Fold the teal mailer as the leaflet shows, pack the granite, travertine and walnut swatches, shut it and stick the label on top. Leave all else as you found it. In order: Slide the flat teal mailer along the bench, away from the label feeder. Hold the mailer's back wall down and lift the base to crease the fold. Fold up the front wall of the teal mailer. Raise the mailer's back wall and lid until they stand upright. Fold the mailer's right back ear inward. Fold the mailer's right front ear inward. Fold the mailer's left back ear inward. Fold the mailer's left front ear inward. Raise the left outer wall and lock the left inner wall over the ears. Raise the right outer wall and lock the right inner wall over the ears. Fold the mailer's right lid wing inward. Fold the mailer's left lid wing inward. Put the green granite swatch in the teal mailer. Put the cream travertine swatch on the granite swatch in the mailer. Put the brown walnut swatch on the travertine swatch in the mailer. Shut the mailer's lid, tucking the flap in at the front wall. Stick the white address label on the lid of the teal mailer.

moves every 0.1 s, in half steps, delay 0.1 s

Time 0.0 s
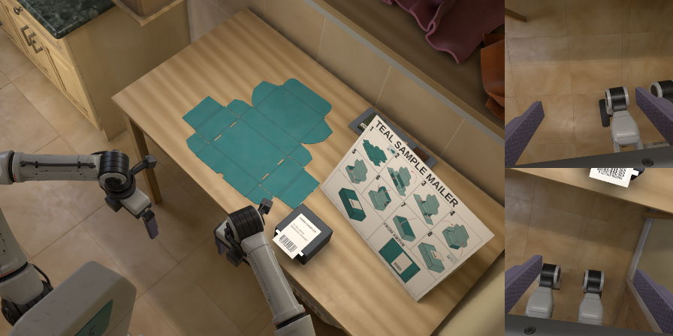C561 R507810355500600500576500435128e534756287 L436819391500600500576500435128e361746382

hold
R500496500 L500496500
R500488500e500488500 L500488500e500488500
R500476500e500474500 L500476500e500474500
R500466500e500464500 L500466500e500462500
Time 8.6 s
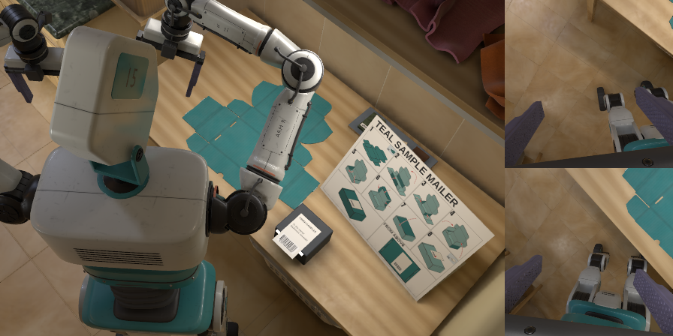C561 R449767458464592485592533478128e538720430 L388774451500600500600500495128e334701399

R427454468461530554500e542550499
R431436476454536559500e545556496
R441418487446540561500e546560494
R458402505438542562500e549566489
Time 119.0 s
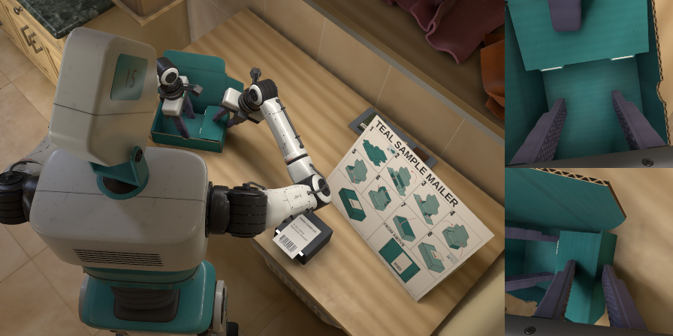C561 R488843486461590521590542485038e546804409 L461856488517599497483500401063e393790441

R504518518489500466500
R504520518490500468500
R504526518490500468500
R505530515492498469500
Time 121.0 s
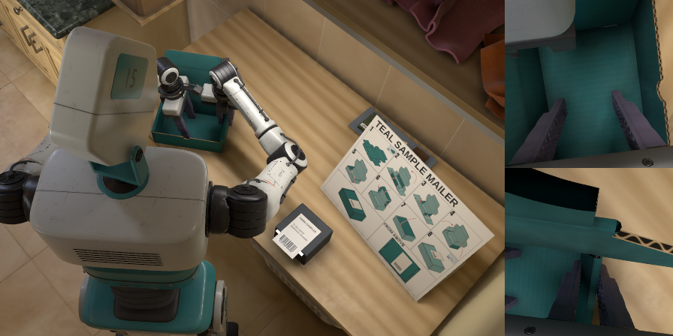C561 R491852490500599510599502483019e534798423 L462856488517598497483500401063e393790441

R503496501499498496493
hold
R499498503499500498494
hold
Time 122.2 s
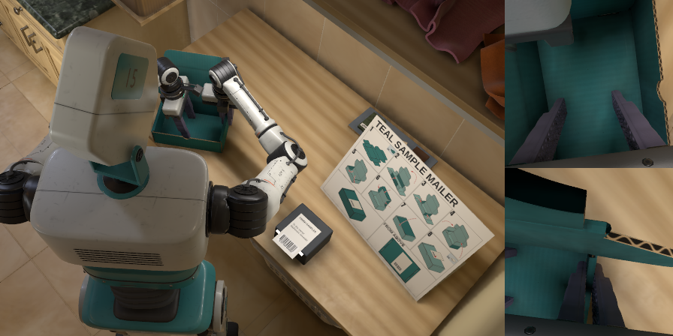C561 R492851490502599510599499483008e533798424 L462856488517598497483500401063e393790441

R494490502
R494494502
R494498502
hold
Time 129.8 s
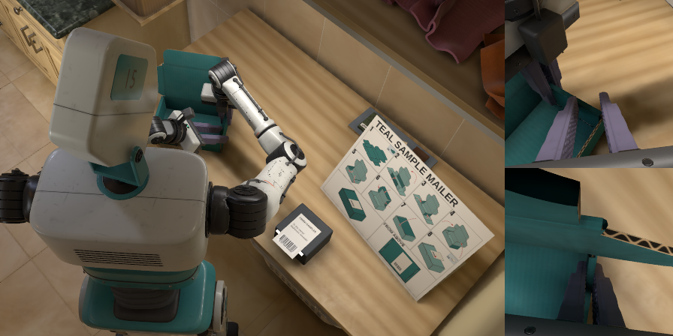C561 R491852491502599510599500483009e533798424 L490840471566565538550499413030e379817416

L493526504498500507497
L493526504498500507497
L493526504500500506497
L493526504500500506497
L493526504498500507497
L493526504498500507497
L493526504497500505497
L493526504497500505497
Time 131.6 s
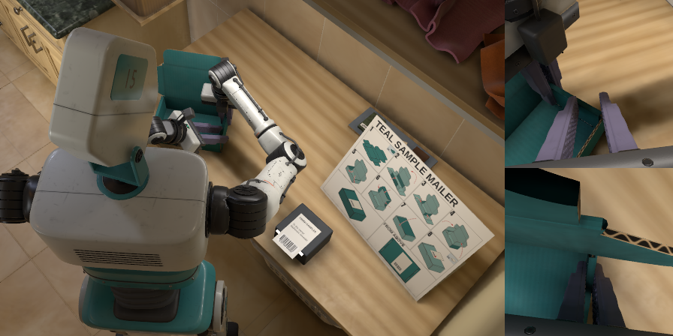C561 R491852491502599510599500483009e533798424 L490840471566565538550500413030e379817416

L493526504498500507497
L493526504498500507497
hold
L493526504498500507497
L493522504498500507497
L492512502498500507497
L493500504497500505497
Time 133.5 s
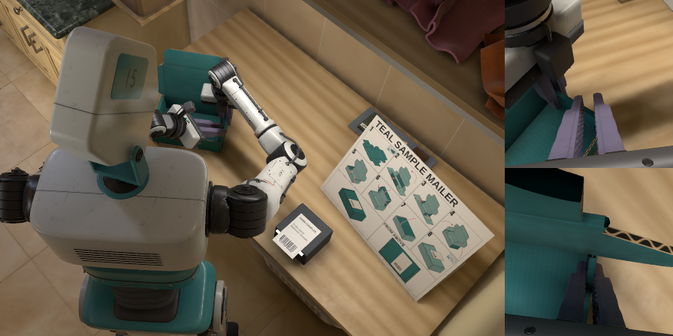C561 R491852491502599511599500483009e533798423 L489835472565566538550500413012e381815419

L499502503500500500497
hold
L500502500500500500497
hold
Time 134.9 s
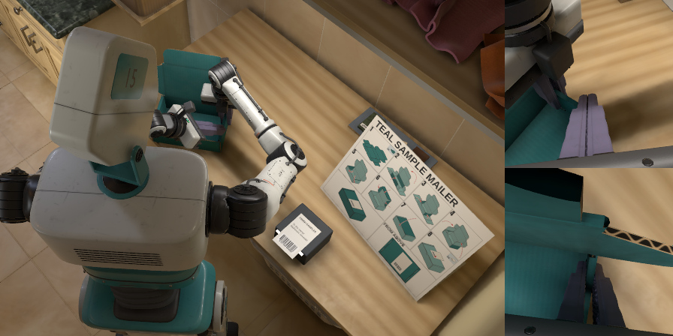C561 R491852491502599511599500483009e533798423 L489835472565567537550500413000e381815418

hold
L500508500
L500514500
L500518500
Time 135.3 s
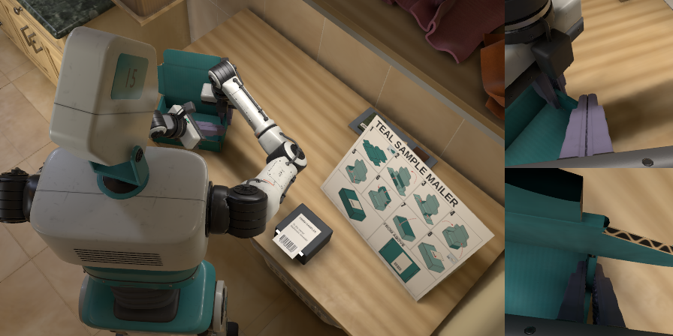C561 R491852491502599511599500483009e533798423 L489837472565567537550500413000e380816418

L499518498
L497518499
L494524500
L494530500
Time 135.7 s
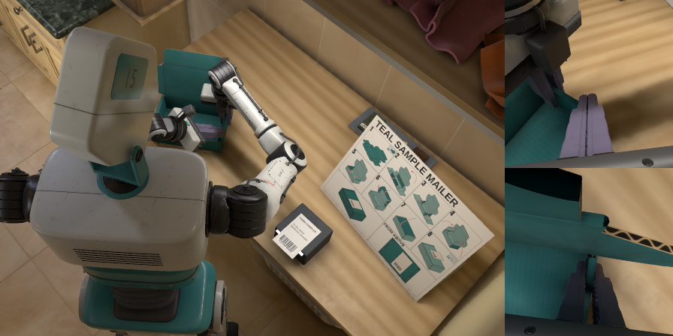C561 R491852491502599511599500483009e533798423 L490838472566565538550500413000e380817417

L494536500
L492540501
L492542501
hold
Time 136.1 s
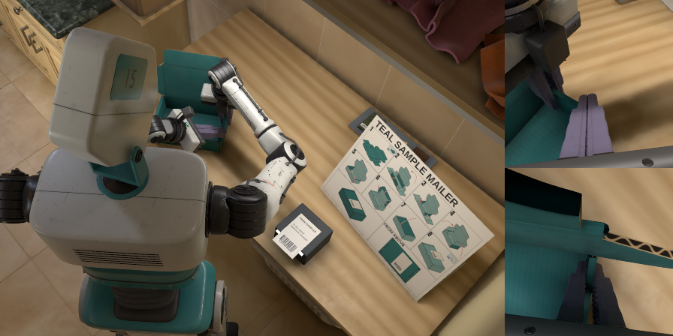C561 R491852491502599511599500483009e533798423 L490838472567563539550500413000e379817416

L489542499
hold
hold
L489530499
L489518499
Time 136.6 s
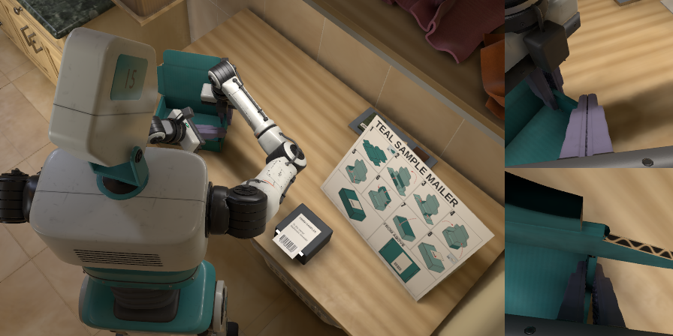C561 R491852491502599511599500483009e533798424 L490838472567563539550501413000e379817416

L489508504
L487502506
L491504505
R501510497 L494510502
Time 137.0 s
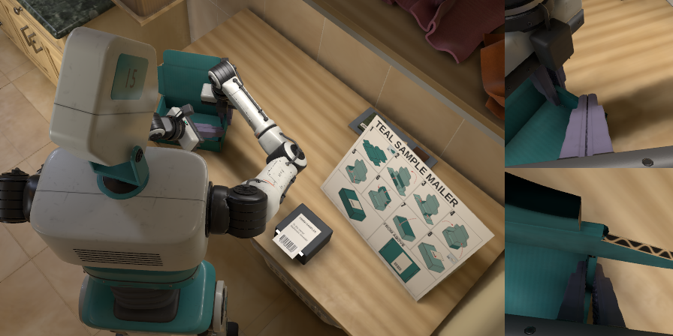C561 R491852491502599511599500483009e533798423 L488838472565566538550500413000e379816417

L496516501
L496522499
L496528499
L496534499
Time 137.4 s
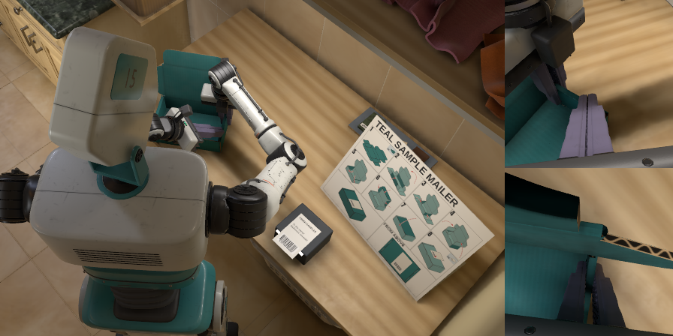C561 R491852491502599511599500483009e533798423 L488838472566565538550500413000e378817416

L496538501
L496542501
hold
hold
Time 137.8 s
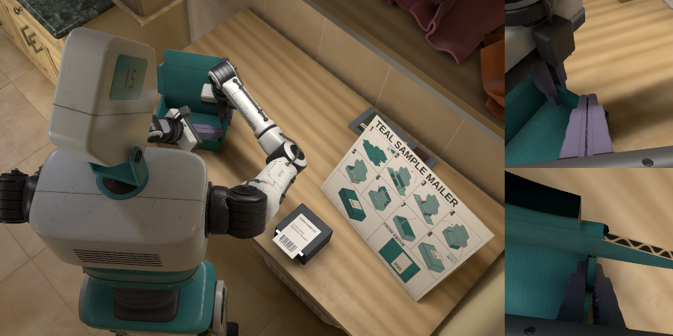C561 R491852491502599511599500483009e533798423 L488839472567564539550500413000e378817416

hold
hold
hold
hold
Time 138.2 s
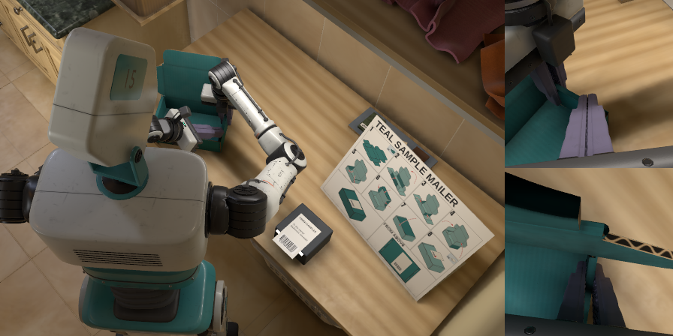C561 R491852491502599511599500483009e533798423 L488839472567563538550500413000e378817416

R501506497498500501510 L498526501
R501504497498500501509 L500514500
R501502497 L503506501
L504502501
L501508502
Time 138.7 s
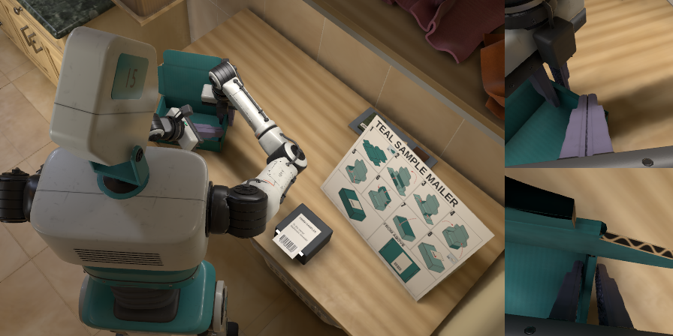C561 R491852490502599511599500483018e533799423 L488839472565566537550500413000e379816417

L498516501
L496524499
L497530499
L497534499
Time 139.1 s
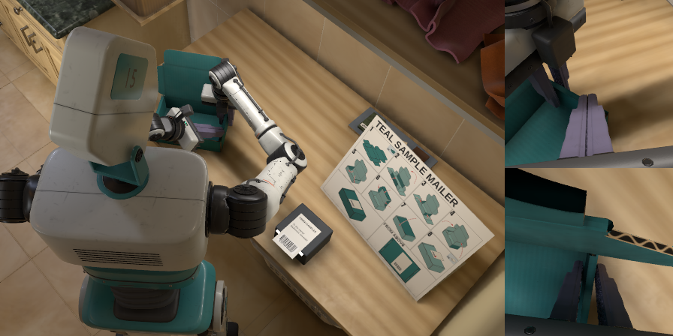C561 R491852490502599511599500483018e533798423 L488839472566565538550500413000e379817416

L496538499
L496540499
L496536499
L496526499
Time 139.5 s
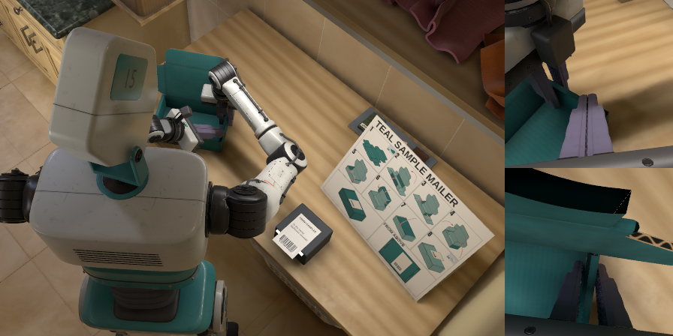C561 R491852490502599511599500483018e533798423 L489839472567564539550500413000e378817416

L496512501
R501502502 L500494500
L503480501
L503480501
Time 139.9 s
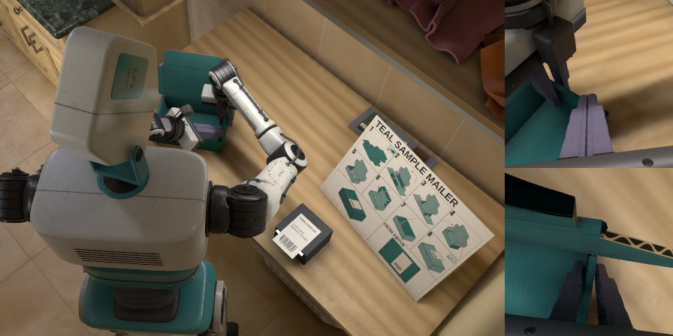C561 R491853490501599510599500483018e533799423 L488839472565566537550500413000e379816417

hold
hold
L503500501
hold
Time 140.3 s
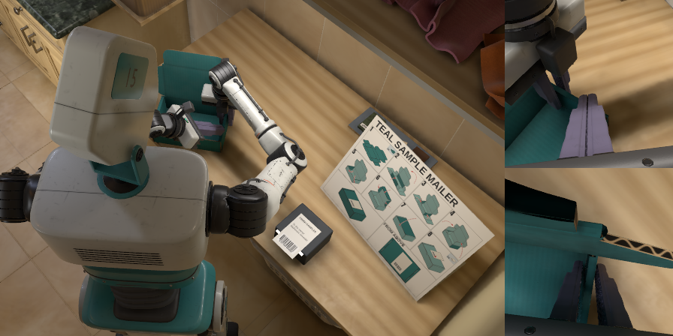C561 R491852490501599510599500483018e533798423 L488836472564567537550500413000e380816418

L500500500
R499500498
hold
hold
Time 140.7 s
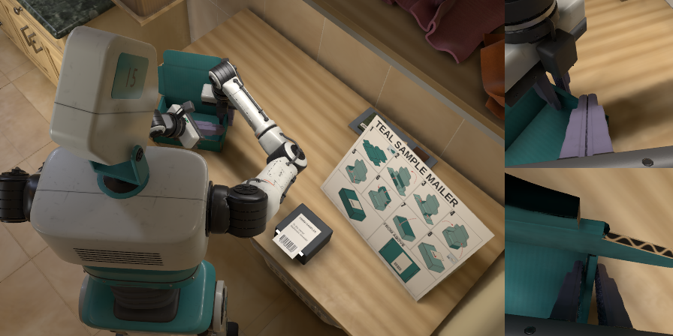C561 R491852490501599510599500483018e533799423 L489836472564567537550500413000e380816418

hold
R501478496 L483500507497512511540
R500454494503500501500 L466500513496522522540
R498444494505500503500 L457498518496528526540
R500448494506500505500 L457500516494528529540
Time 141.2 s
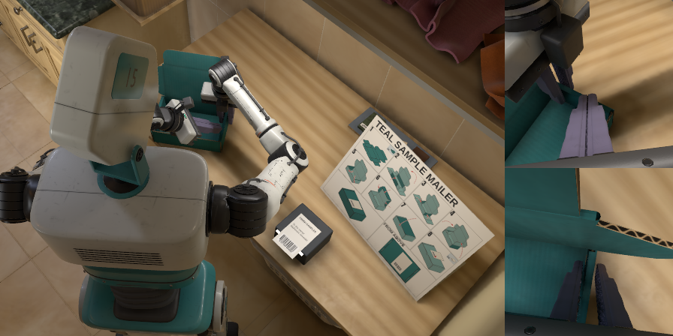C561 R491846489501599512599501483018e535797423 L484836474561574530540503409012e378809426

R510454497503500510500 L459496517496526528531
R522462504500500515500 L459498517496526526500
R533470511500500519500 L459500517494528527500
R540478515501500523500 L460502519494528529500
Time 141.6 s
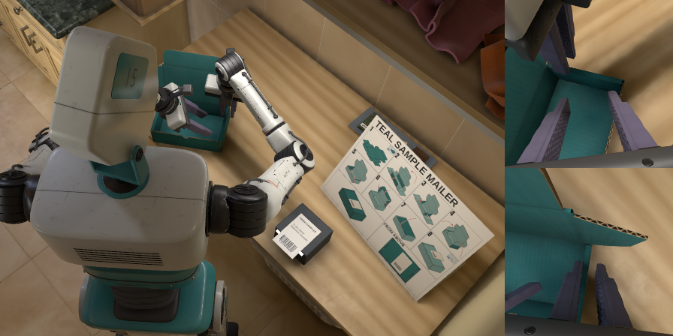C561 R494836489493599514598510483018e541795422 L475836478549586515520506402053e379799435

R545480515500498525500e541488479 L464508524496526528500
R547480515500498527500 L467516529496526526500
R545478517500500527500 L468518533496526526500
R543480518500500525500 L471520534496526526500
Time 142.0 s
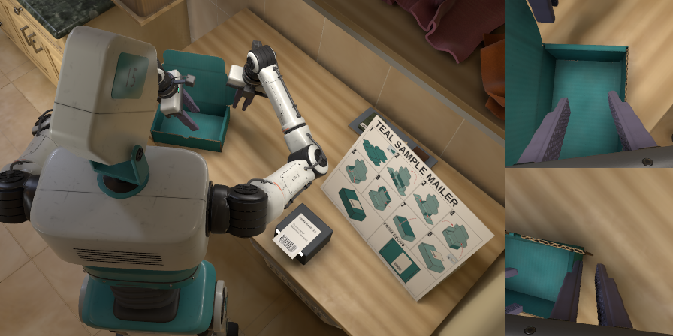C561 R504832493473595514594529484018e549793418 L467838483532595503498504400053e385789442

R536484527500500519500 L476530529496522522500
R529492537500500513500 L479546521499516517500
R518498551 L487564512501508508500
R509502554 L495574506
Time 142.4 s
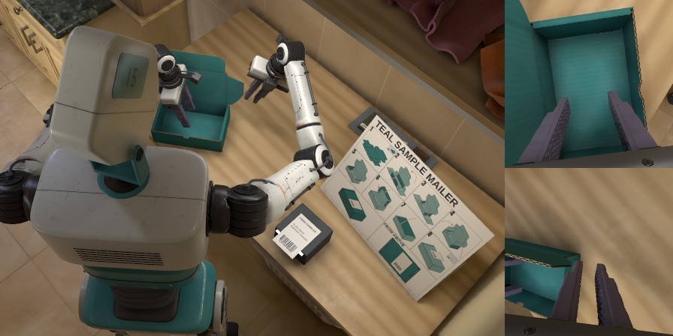C561 R511829500461591513590541484018e548789421 L462846489518598497483500401053e392786443

R487504540 L500560500
R469504522502500499500 L500536500
R458504513 L500520500
R458504505 L500518500
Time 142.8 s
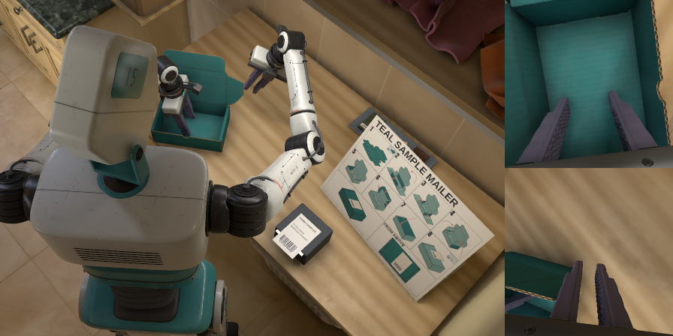C561 R508829507461591513590541485018e542787426 L462856489518598497483500402053e393789441

R469498470506504500500
R485492433511506501500
R487490425513506502500 L500518500501500502500
R473492439516506503500
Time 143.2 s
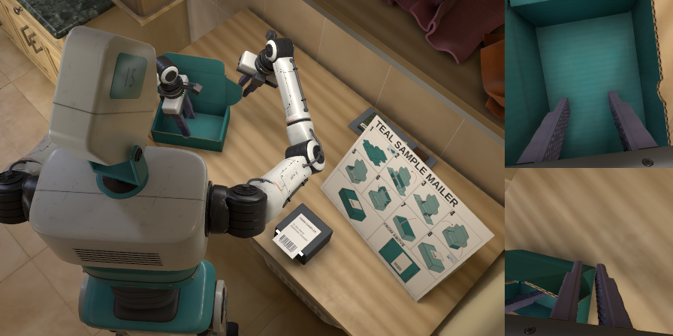C561 R502828500461590519590542484018e546793420 L462856489518598497483500402053e393789441

R456496461520508502500
R442498474524510503500
R437498495526512502500
R445496517527514500500
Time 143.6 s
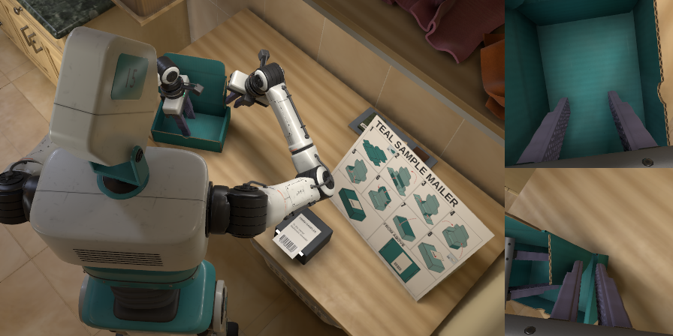C561 R492827490463585538588546485018e550804405 L462856489517599497482500402053e394789441

R450498541529514497500
R458504559530516497500
R470508558526512496500
R486510542518508496500
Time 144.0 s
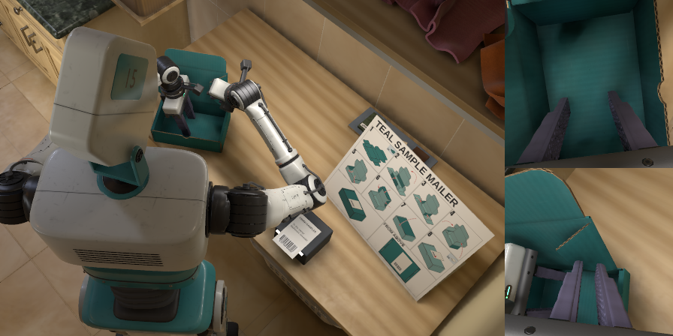C561 R484827497469576557587547484018e545808405 L462856489517599497482500402053e394788441

R498508526510506499500
hold
hold
hold
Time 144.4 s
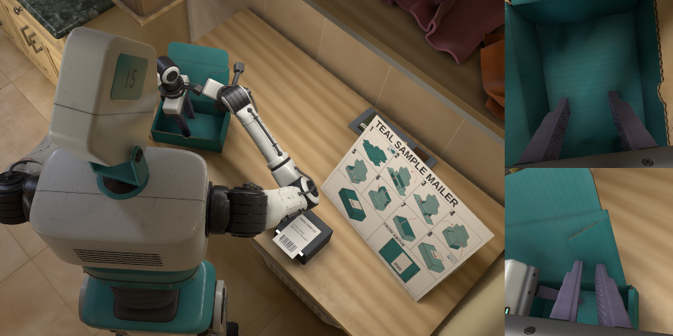C561 R482828503473571565587547485018e542810404 L462856489517599497482500402053e394788441

hold
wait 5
R512498477496498499500
R527492439492494501500
R540494433488492502500
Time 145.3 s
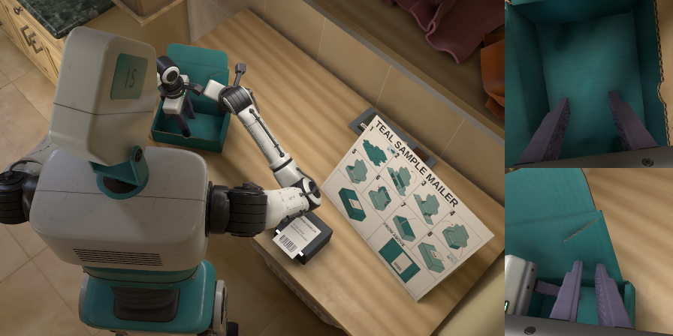C561 R484827496472573563587547485018e546810401 L462856489517599497482500402053e394788441

R546502454482490504500
R548506481482490504500
R550506499486492502500
R539510471485492498500
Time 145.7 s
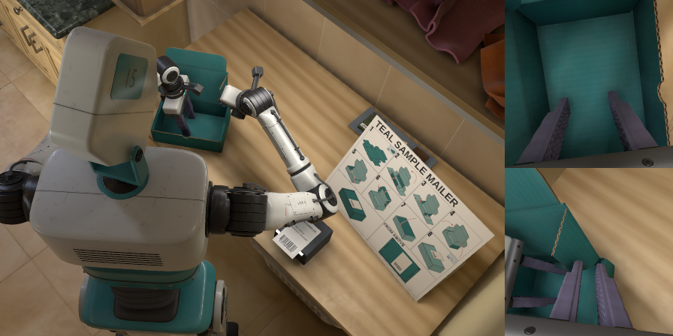C561 R493827490467578553587547485018e553806398 L462856489517599497482500402053e394788441

R524516423479492494500e538478473
R513514427483494493500
R504508467
hold
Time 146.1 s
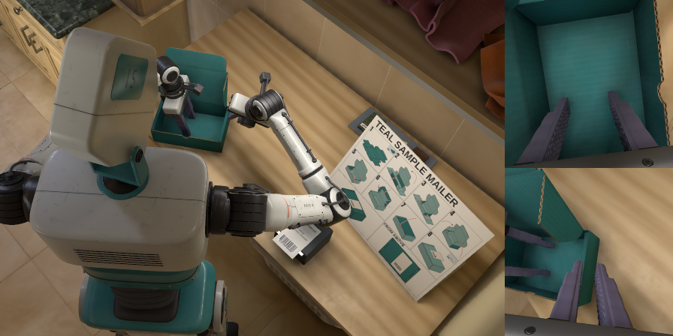C561 R498829478468584543589542485018e560802393 L462856489517599497482500402053e394788442

hold
hold
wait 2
R500502506
hold
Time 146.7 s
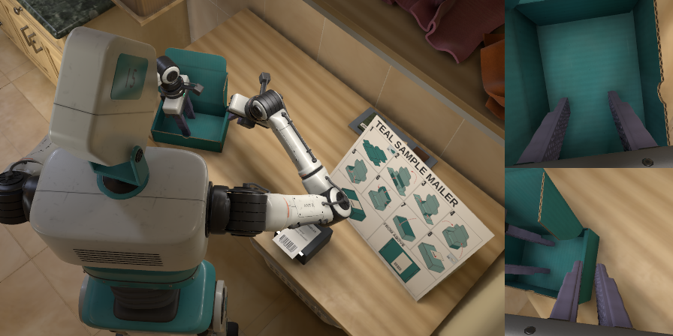C561 R498829478468585542589542484018e560802393 L462856489517599497482500402053e394788442

R501502504
hold
hold
R494504494496486495536 L498476492500500500460
R485508486494470489500 L496436482499500498460
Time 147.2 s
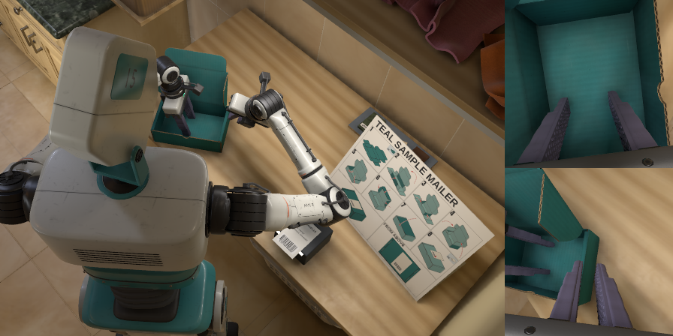C561 R498830478467585540590541488018e560802394 L461854488516599497482500402053e393788442

R481508481496466487500 L496408480501500497460
R481506479496466487500 L488414481499496498500
R483506480496466487500 L472448490497486497460
R483508480496466487500 L456480499494474494473
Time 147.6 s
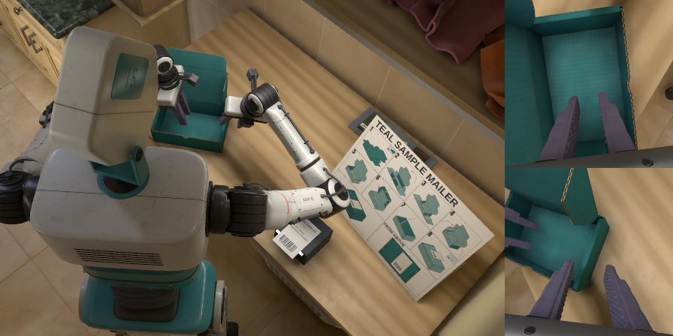C561 R494831474467590529594531511054e559799400 L459838485519598498487501401006e386786443

R483508480496466487500 L448494502493468492500e438512490
R484506482496466489500 L448494502493466492500
R481506491501466489500 L448494502493466492500
R477508499503466491500 L449496504493466492500
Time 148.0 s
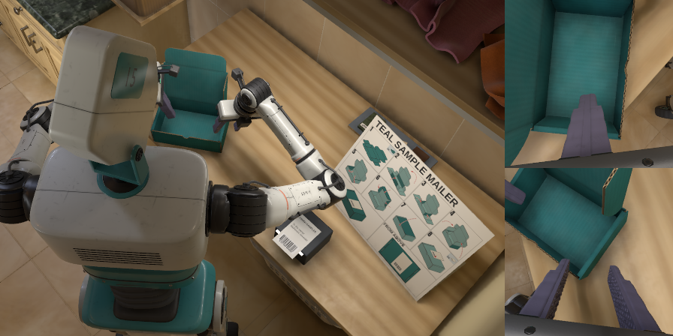C561 R490832470469593519591523535054e556798405 L447836485525597499512496401000e373789440

R477506505503466491500 L449496504495466491500
R477504505505466490500 L451494505495466491500
R478506503505466490500 L456494512491468492500
R478506503505466490500 L463494522489468493500
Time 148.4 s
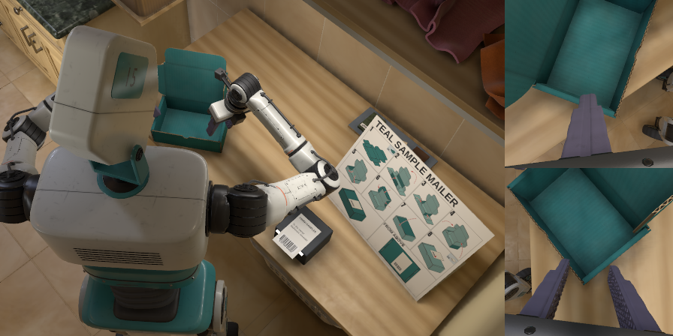C561 R485834471472595515580515558054e553797411 L437835486532595502536490407000e362792436

R477506505505464490500 L473492534488468495500
R477506505504464492500 L482492541486468496500
R479504507504466492500 L485492545486468496500
R477504507505466490500 L485490547486470496500
